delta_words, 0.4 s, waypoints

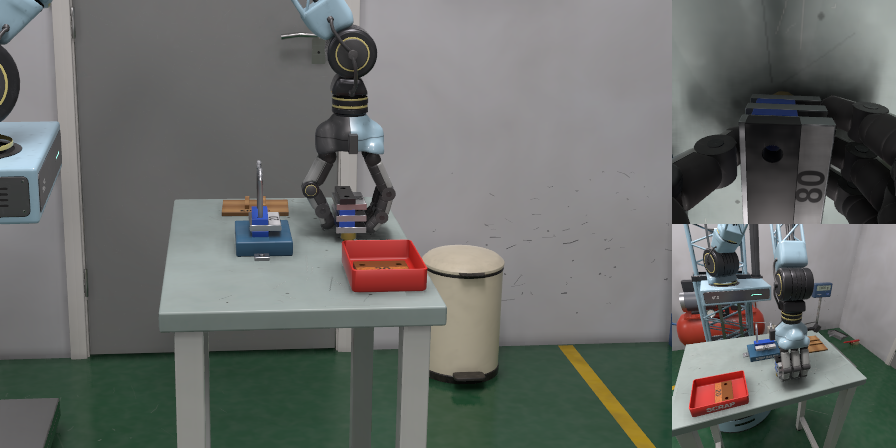R 28 499 1820, 0 100 0, 100 0 9, 47, tips 0 -36 176, 30 34 178, 0 34 178, -30 34 179. Camera 533, 0 27 96, 100 -1 0

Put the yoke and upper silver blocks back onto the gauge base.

R up 5 close 18t500525492i500485496m500486497r500485496
